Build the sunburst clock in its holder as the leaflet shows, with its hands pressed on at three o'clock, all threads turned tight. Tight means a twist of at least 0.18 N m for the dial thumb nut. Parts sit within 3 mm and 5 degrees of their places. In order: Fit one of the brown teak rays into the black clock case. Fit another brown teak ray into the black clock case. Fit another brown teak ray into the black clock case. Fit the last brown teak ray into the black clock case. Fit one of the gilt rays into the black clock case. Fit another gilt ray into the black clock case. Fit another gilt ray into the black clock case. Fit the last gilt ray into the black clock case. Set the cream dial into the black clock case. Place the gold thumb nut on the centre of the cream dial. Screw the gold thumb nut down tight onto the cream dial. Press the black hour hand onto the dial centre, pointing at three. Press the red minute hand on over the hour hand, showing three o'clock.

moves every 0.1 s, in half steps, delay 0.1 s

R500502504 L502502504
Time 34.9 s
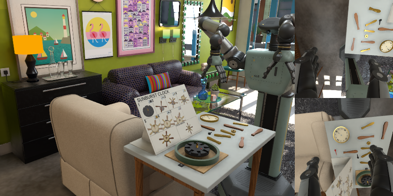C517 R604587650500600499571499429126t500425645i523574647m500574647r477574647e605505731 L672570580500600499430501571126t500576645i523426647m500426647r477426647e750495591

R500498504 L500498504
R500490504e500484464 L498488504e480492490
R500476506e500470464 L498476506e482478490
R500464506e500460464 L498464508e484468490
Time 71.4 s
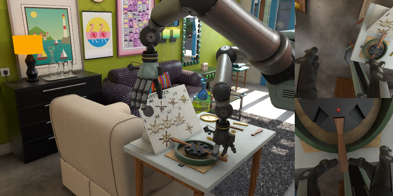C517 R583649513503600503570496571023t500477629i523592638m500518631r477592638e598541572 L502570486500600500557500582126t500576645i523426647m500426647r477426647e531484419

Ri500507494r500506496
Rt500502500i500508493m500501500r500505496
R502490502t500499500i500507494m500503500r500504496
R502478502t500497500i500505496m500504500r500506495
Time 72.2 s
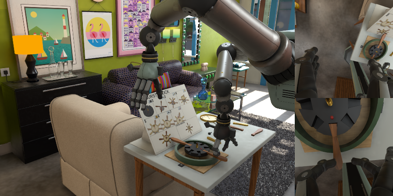C517 R585644519503600503570496571035t500473629i523602629m500525631r477602630e601536578 L502571486500600500557500582126t500576645i523426647m500426647r477426647e531484419

R550488615
R550492613500498498500
R550496613
R550500617e593476575
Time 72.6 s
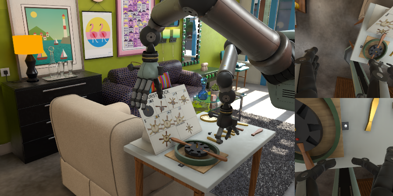C517 R595641544503600503570496572036t500472629i523602629m500526631r477603629e617531598 L503570486500600500557500582126t500576645i523426647m500426647r477426647e531484419

R550504615e597476565
R548506615e605488559
R550510615e621514556
R550512615e629524546
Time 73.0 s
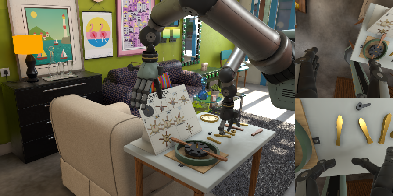C517 R605642569504600503569495572036t500472629i523602629m500526631r477603629e640527614 L502571486500600500557500582126t500576645i523426647m500426647r477426647e531484418

R552514615e622524532
R550514615502498500500
R548514613e600514513
R546512613e588514505
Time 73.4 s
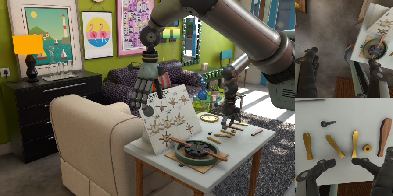C517 R615645591504600503569496572036t500472629i523602629m500526631r477603629e666531621 L503571486500600500557500582126t500576645i523426647m500426647r477426647e531484418

R547516607e570506501
R541516597e548500499
R533518578
R521518548
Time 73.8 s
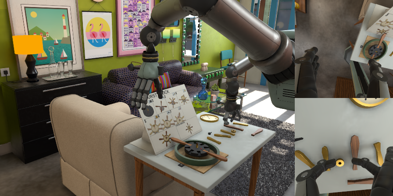C517 R625648616504600503569495572036t500472629i523602629m500526631r477603629e682532621 L503570486500600500557500582126t500576645i523426647m500426647r477426647e531484418

R508514522
R504508506
R500502498
R500500498
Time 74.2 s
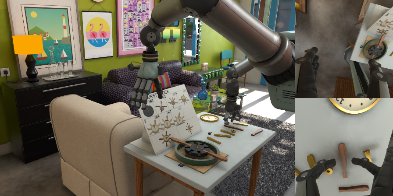C517 R629652625504600503569495572036t500472629i523602629m500526631r477603629e684534621 L503570486500600500557500582126t500576645i523426647m500426647r477426647e531484418

hold
hold
R502500498
R502510498
R502520498e494516500
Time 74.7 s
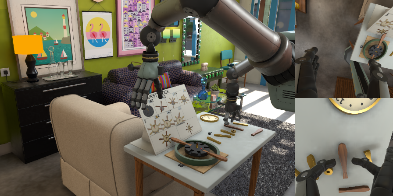C517 R629652625503600504569495572036t500472629i523602629m500526631r477603629e684534621 L503570486500600500557500582126t500576645i523426647m500426647r477426647e531484418

R502524498e496526498
R502522498
R502514498
R502508498
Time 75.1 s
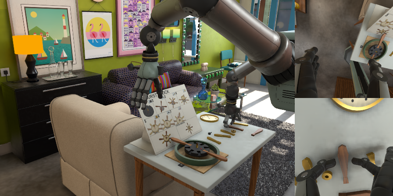C517 R629657625504600504569495572036t500472629i523602629m500526631r477603629e684538621 L503570486500600500557500582126t500576645i523426647m500426647r477426647e531484418

hold
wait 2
R502502498
R502504498
hold
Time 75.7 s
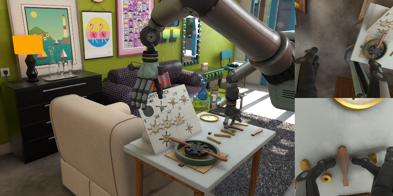C517 R629658625503600504569495572036t500472629i523602629m500526631r477603629e683538621 L503570486500600500557500582126t500576645i523426647m500426647r477426647e531484418

Rt500499501
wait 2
Rt500504501m500496499
R502500500m500494499
Rt500504501
Rt500503501m500495500
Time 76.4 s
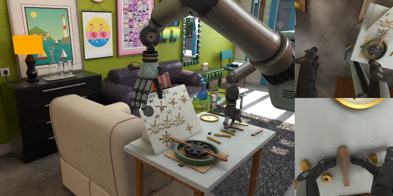C517 R629659625503600504569495572031t500475628i523602629m500523631r477603629e683539621 L503570486500600500557500582126t500576645i523426647m500426647r477426647e531484418

Rm500495500
Rt500502500m500495500
Rt500503500m500495500
Rt500504500m500495500
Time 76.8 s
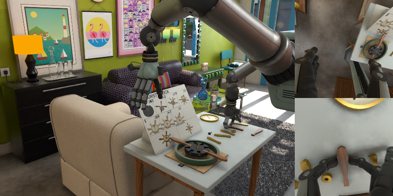C517 R629659625503600504569495572023t500477629i523602629m500517630r477603629e683538621 L503570486500600500557500582126t500576645i523426647m500426647r477426647e531484418

Rt500499500m500499499
Rt500501499i500497503m500498498r500498502
Ri500494505r500496503
Rt500502500m500496499r500495504
R502498498r500496503
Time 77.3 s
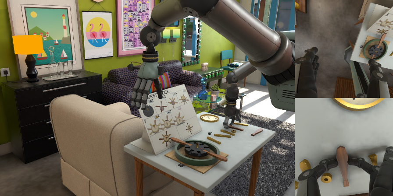C517 R629659625503600504569495572020t500478628i523600631m500516630r477601631e683539621 L503570486500600500557500582126t500576645i523426647m500426647r477426647e531484418

R502488498i500496503r500494504
R500476496500502500500i500496503r500494505
R490464480500514500500i500496503r500494504
R477456460502528500500
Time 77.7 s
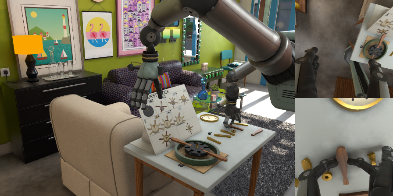C517 R629657625504600504569495572020t500478629i523595635m500515631r477596635e684538621 L503570486500600500557500582126t500576645i523426647m500426647r477426647e531484418

R463456436502544498500
R451458417502558498500
R445464409502564498500
R439470405500566498500
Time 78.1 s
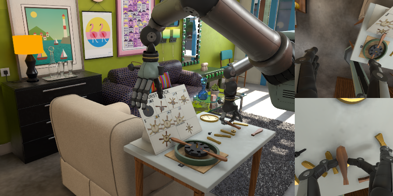C517 R621647612505600503588494547020t500478629i523593637m500515631r477591638e678536621 L503570486500600500557500582126t500576645i523426647m500426647r477426647e531484418

R435476403500566498500e406504491
R435480403500564498500e394496483
R433484403500562496500e390494475
R431488401500562498500e392500467
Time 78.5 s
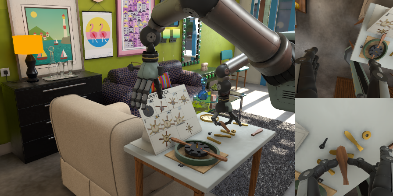C517 R607642591507600501600493499020t500478629i523592637m500515631r477591638e659537620 L503570486500600500557500582126t500576645i523426647m500426647r477426647e531485418

R431494401500566498500e395498461
R437500407498564498500e407506457
R441502411498562498500
R449508421500556498500
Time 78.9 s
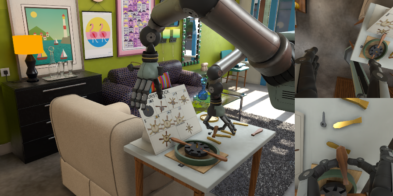C517 R591641570509600496588490453020t500478629i523592637m500515631r477591638e637537612 L502570486500600500557500582126t500576645i523426647m500426647r477426647e531484418

R465514442500542500500
R480516466498526502500
R494512488498512502500
R502508496500504500500
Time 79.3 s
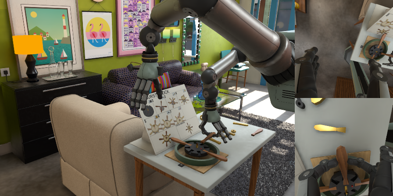C517 R582644557508599493569489428020t500478629i523592637m500515631r477591638e627542605 L502571486500600500557500582126t500576645i523426647m500426647r477426647e531484418

R502506500
R502504500
hold
R502500500
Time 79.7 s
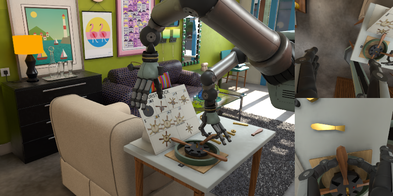C517 R582645556508599493567489427020t500478629i523592637m500515631r477591638e626544604 L503570486500600500557500582126t500576645i523426647m500426647r477426647e531484418

hold
R504500502
hold
hold
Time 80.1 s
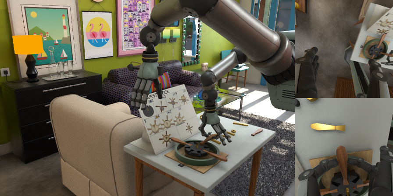C517 R582646556508599493567489427020t500478629i523592637m500515631r477591638e626544604 L502570486500600500557500582126t500576645i523426647m500426647r477426647e531484418

hold
R502488500
R502480500
R502480500e500480504
R504488500e498482502
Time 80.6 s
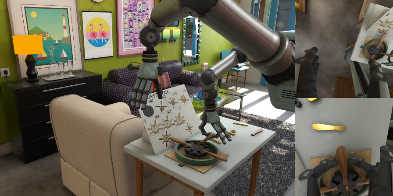C517 R582644556508599493567489427020t500478629i523592637m500515631r477591638e627543605 L502570486500600500557500582126t500576645i523426647m500426647r477426647e531484418

R504498500498500504500e504494504
R502508500498500506500e512504508
R504516500498500508500e510508506
R504516500498500508500e514510508
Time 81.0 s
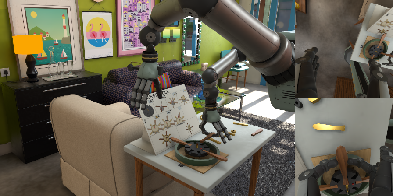C517 R582643556506600492567490427020t500478629i523592637m500515631r477591638e628541606 L502570486500600500557500582126t500576645i523426647m500426647r477426647e531484418

R504510500
hold
R502500498500500502500
hold
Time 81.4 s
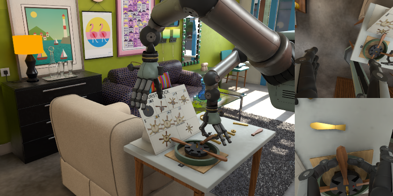C517 R582646556502600491568492427020t500478629i523592637m500515631r477591638e629542607 L502570486500600500557500582126t500576645i523426647m500426647r477426647e531484418

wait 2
R502500500
R502500500502498502500
R502504500
R502506500
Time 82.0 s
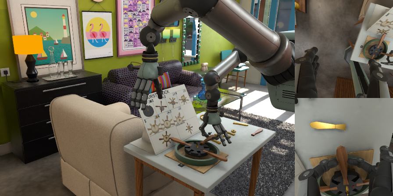C517 R582646556501600492568493427020t500478629i523592637m500515631r477591638e629543607 L502570486500600500557500582126t500576645i523426647m500426647r477426647e531484418

R502504500
R500502500
R500502500
R502502500
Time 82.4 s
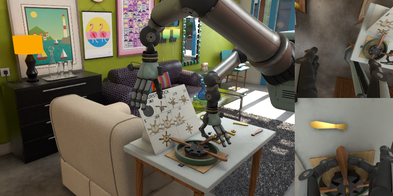C517 R582647556501600492568494427020t500478629i523592637m500515631r477591638e629543606 L502570486500600500557500582126t500576645i523426647m500426647r477426647e531484418

R504502500
R504504500502500500500
R502506500504500500500
R502506500504500502500
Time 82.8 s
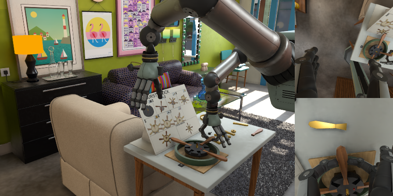C517 R582648556501600492568494427020t500478629i523592637m500515631r477591638e629544606 L502570486500600500557500582126t500576645i523426647m500426647r477426647e531484418

R502504500506500504500
R502502498506500504500
hold
R502500498500500502500
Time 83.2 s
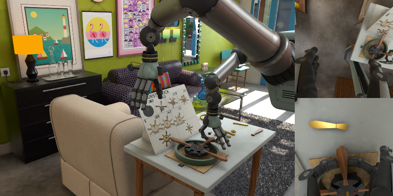C517 R581649556500600497569498427020t500478629i523592637m500515631r477591638e627544605 L502570486500600500557500582126t500576645i523426647m500426647r477426647e531484418

hold
hold
hold
R500498500m500499499
R502496500t500500499m500499500
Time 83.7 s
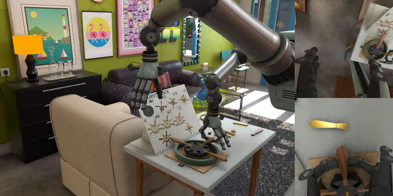C517 R581650556499600497569498427020t500478629i523592637m500515631r477591638e628545605 L502570486500600500557500582126t500576645i523426647m500426647r477426647e531484418

Rt500499500m500501500
R502498500
Rt500498500m500501500
Rt500498500m500502500
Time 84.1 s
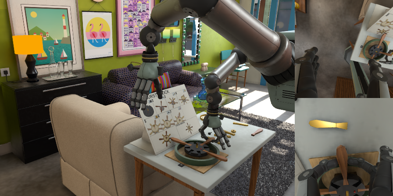C517 R581649556499600497569499427022t500477629i523592637m500516631r477591638e628544605 L502570486500600500557500582126t500576645i523426647m500426647r477426647e531484418

Rt500495500m500504500
Rt500497500i500502498m500505500r500503498
Rt500499500i500506495m500505500r500507495
Rt500504500i500508494m500501499r500508494
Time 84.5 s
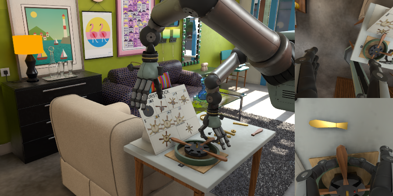C517 R581649556499600497569498427029t500474629i523593637m500520631r477592637e627544605 L502570486500600500557500582126t500576645i523426647m500426647r477426647e531484418

R504490500t500501501i500508494m500503500r500508494
R504476502t500499500i500505496m500503500r500506495
R514462508500518500500t500498500i500502498
R532454520500546500500i500501499
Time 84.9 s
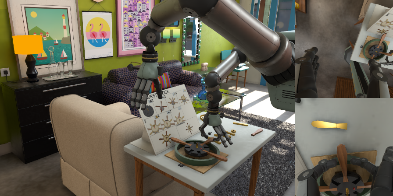C517 R582646556499600497567499426031t500475629i523601630m500523631r477601631e628543606 L502571486500600500557500582126t500576645i523426647m500426647r477426647e531484418

R550456531500566500500i500502498
R565462539500580498500i500503497r500501499e560470537
R571470541498586498500e564460535
R573474541498588498500i500503497e574474533
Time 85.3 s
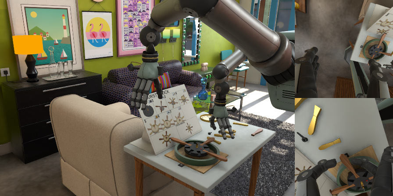C517 R593637563498600498522498402033t500474629i523600631m500524631r477602629e639538613 L503570486500600500557500582126t500576645i523426647m500426647r477426647e531484418

R577480543498588498500e588494531
R579486545500584500500e594496527
R585492547500584500500
R587494549498584498500
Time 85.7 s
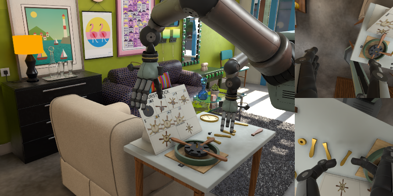C517 R609633572496600498457497410033t500474629i523600631m500524631r477602629e658535620 L502570486500600500557500582126t500576645i523426647m500426647r477426647e531484418

R587500549498582498500
R589504549500582500500
R585510547500580500500
R587514547498582500500
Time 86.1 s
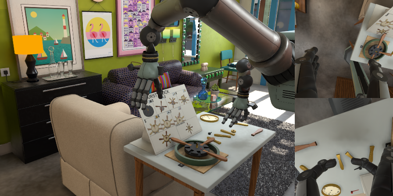C517 R628634583496600499412496452033t500474629i523600631m500524631r477602629e684535621 L503570486500600500557500582126t500576645i523426647m500426647r477426647e531484418

R583518545498582500500
R579520543500584500500
R575526541500584500500
R571530539500584500500
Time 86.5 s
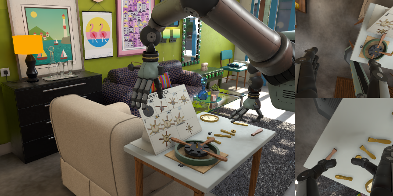C517 R646638593496600501401496515033t500474629i523600631m500524631r477602629e710536615 L503570486500600500557500582126t500576645i523426647m500426647r477426647e531484419

R564536535500580502500
R554542531502574502500
R540542521502556500500
R522536510500530500500
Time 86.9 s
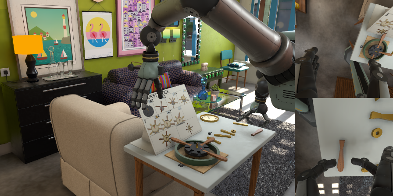C517 R659647601496600503426495567033t500474629i523600631m500524631r477602629e724535607 L503570486500600500557500582126t500576645i523426647m500426647r477426647e531484419

R508526504500512500500
R502514500
hold
R500498496500500502500
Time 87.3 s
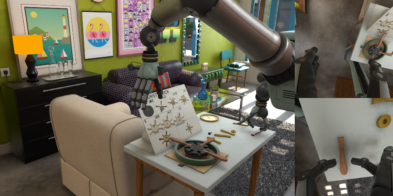C517 R661652602497600503432495573033t500474629i523600631m500524631r477602629e724536607 L503570486500600500557500582126t500576645i523426647m500426647r477426647e531484419

R500498498
hold
hold
R500508498
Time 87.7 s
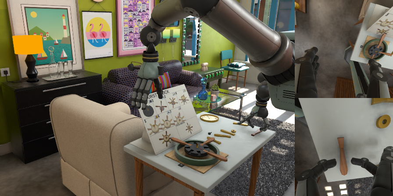C517 R661652602496600503433495574033t500474629i523600631m500524631r477602629e724536607 L503570486500600500557500582126t500576645i523426647m500426647r477426647e531484419

R500520496
R500526496
R500526496
R500520498
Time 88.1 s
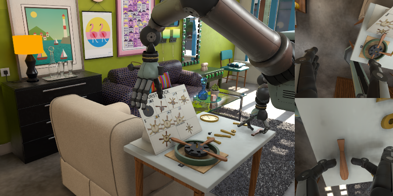C517 R661657602496600503432495574033t500474629i523600631m500524631r477602629e722538608 L503570486500600500557500582126t500576645i523426647m500426647r477426647e531484419

R502510498
R502504498
Rt500500501
hold
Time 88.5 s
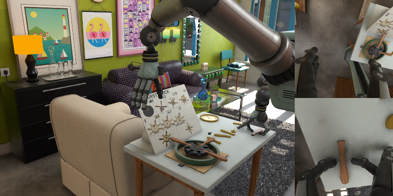C517 R661659601496600503432495574032t500474628i523600631m500524631r477602629e721539609 L503570486500600500557500582126t500576645i523426647m500426647r477426647e531484419

hold
R500500500t500501502i500503498m500498500
R500498500t500504501m500495500
R500498500502502500500
Rm500495500
R500500498500500500500t500503500m500495500
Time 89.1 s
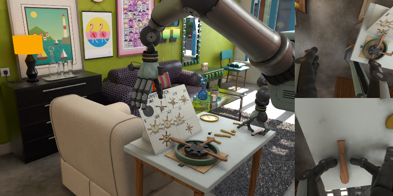C517 R661659602497600504433495574027t500477629i523602630m500521631r477602629e721539609 L503570486500600500557500582126t500576645i523426647m500426647r477426647e531484419

Rm500495500
Rt500503501m500495500
Rt500503501m500495500
Rt500504500m500495500
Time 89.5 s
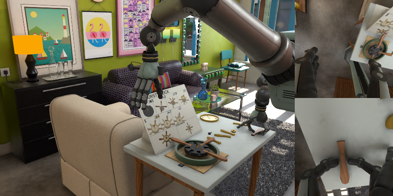C517 R661659601497600503433495574019t500479629i523603629m500515631r477602629e720539609 L503570486500600500557500582126t500576645i523426647m500426647r477426647e531484419

Rt500504500m500495500
Rt500504500m500495500
Rt500500499m500498499r500500501
R502498500t500500499i500496504m500497498r500498502
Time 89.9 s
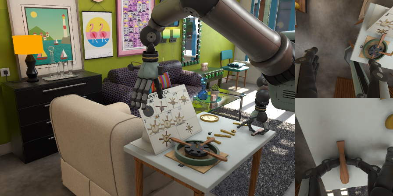C517 R661659601497600503433495574011t500482629i523603629m500511631r477602629e720539609 L503570486500600500557500582126t500576645i523426647m500426647r477426647e531484419

R502490500i500494505r500496504
R500476498500498500500t500503499i500494505m500496498r500494505
R488458488502488500500r500494505
R474448476502474500500i500495503r500494505
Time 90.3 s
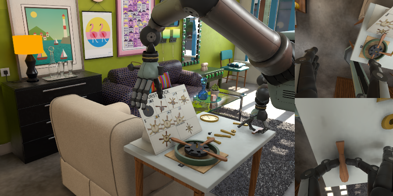C517 R661655601497600503432495573011t500482629i523597634m500511631r477599632e722538609 L503570486500600500557500582126t500576645i523426647m500426647r477426647e531484419

R452450463500456500500i500495503r500494504
R433456451500442500500e436502535
R421464441502432500500i500498502r500498501
R419472441502430500500r500499501
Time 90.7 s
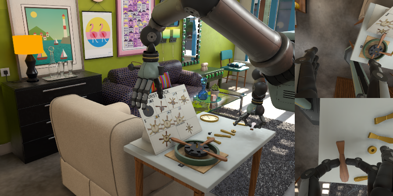C517 R648645592495600503410494543011t500482629i523592637m500511631r477592637e715538612 L503570486500600500557500582126t500576645i523426647m500426647r477426647e531484419

R419476437500430500500
R417478435500430502500
R417480435500432502500e370502518
R413480431500432502500e360496510
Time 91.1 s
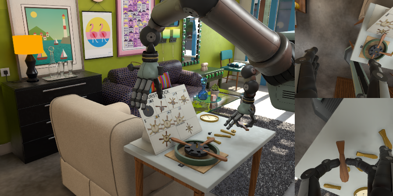C517 R632641581494600501400494499011t500482629i523592638m500511631r477592638e692540620 L502570486500600500557500582126t500576645i523426647m500426647r477426647e531484419

R413480433500434500500
R411482433500436500500
R409482431500436502500
R411482431498436502500e382492468
